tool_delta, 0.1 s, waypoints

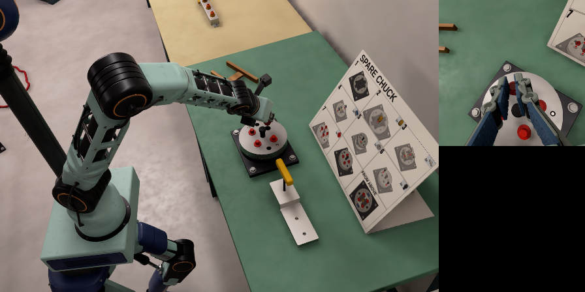R 36 902 905, 28 80 54, 89 0 -46, 12. Base. Camera 1015, -9 75 66, 99 12 0

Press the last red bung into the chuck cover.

R493500510500500500488 B500500500
